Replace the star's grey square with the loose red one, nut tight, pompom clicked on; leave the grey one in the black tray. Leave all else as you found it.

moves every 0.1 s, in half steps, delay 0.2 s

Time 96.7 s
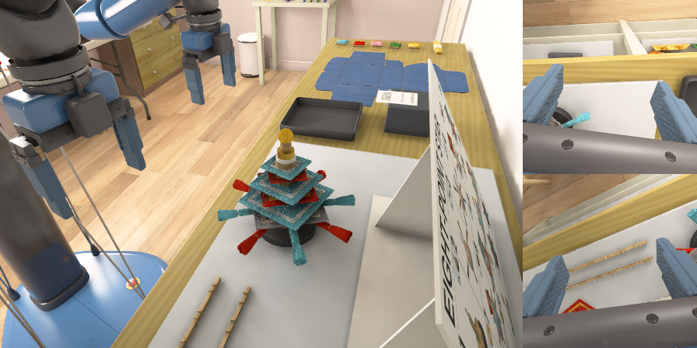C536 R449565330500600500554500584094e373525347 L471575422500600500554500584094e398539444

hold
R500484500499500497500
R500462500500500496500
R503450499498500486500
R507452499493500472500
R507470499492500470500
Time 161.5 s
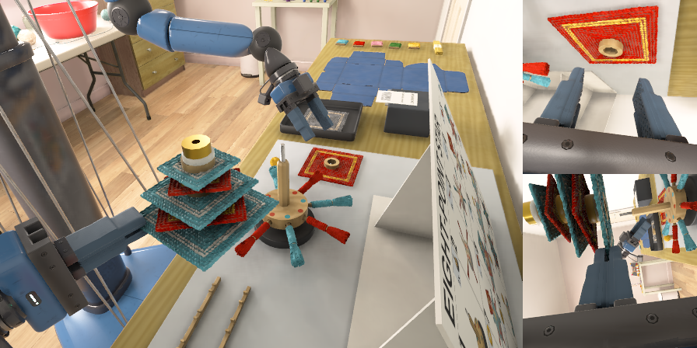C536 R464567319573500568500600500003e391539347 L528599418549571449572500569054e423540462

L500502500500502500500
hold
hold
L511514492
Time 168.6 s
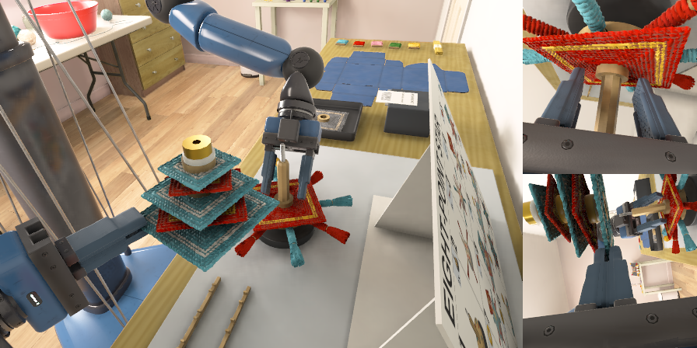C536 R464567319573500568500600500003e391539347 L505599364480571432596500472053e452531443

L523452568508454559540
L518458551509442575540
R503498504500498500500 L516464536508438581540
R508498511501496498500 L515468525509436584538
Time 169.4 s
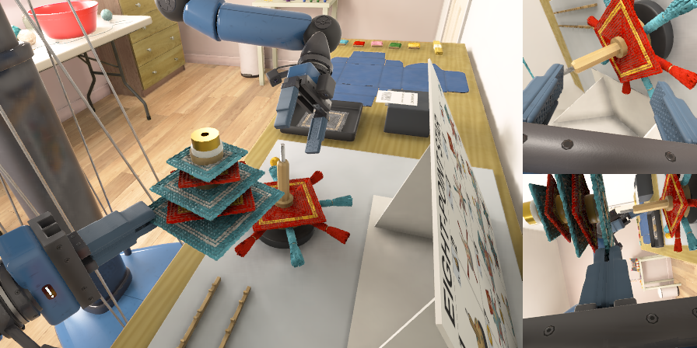C536 R466567322570500572500600500003e391539347 L513582384474555420547579539094e453532452

R533492542501480498500 L511474514510448591500
R538492547500478500500 L511474514508452595500
R540492550500476500500 L511474514509456597500
R540492552500476500500 L511474514509460597500
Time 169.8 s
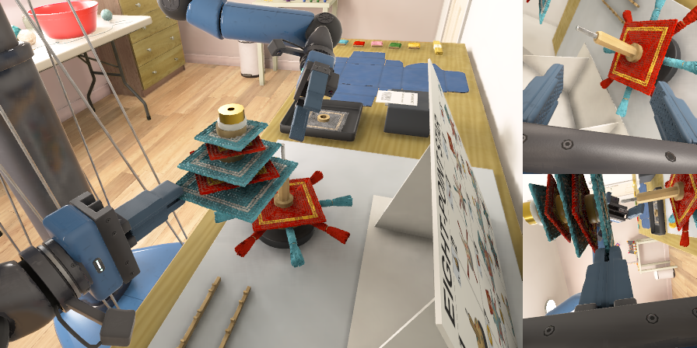C536 R472566329561500579501600500003e395538345 L515577387476545414479584550094e454532455

R540492552500476500500 L511474514509464597500
R539492549500478500500 L511474514510466600500
R535490543501480498500 L510474516512470601500
R530492539501482498500 L510474516512476601500
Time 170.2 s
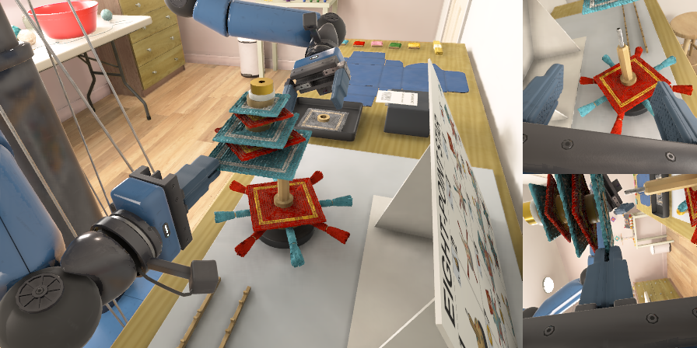C536 R481564341545500589500600500003e403537342 L518571390474532409416539537094e457531457

R527494533500484500500 L509474513513480603500
R521494525500486500500 L510474511513484603500
R515494520500490500500 L508472511513486603500
R510496516500494500500 L506470505513488603500
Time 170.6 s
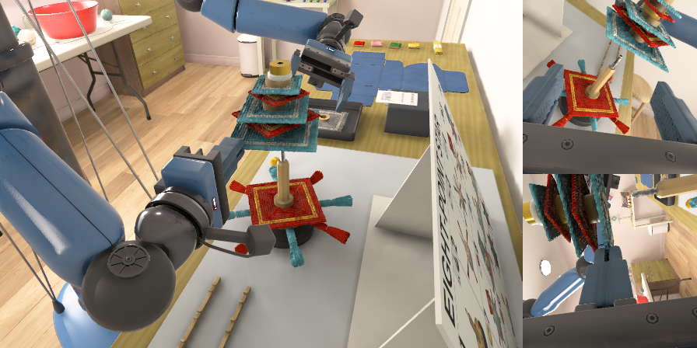C536 R489563350530500595500600500003e411534340 L521565393471518406413454517094e461529458

R505498509 L504470495513488603500
R501498503501498498500 L502470481513488599500
L496472458511492576500
L485476433506496543500
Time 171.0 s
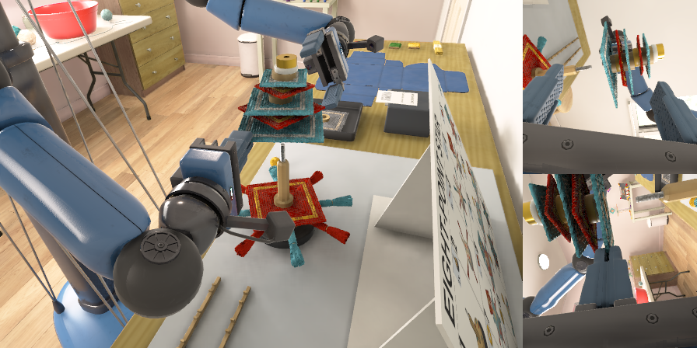C536 R491562353526500597500600499003e415532339 L522559394472504404471404504094e465526458

L481482429502498519500
L484488441
L489494462
hold
